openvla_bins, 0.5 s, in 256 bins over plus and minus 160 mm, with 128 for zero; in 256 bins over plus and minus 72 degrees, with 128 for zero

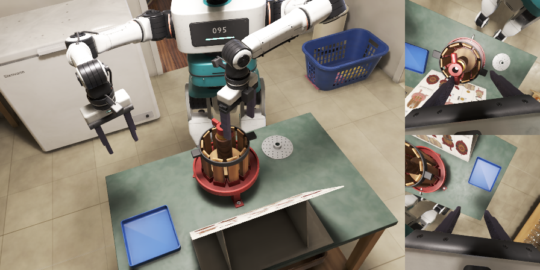R -243 23 998, 10 67 74, -84 46 -29, 72. L 115 -33 1035, 11 67 74, 67 -60 44, 106. Base. Camera 1035, -11 -67 -74

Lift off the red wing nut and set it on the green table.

128 128 128 128 128 128 143 89 136 127 128 128 128 139 128 128 128
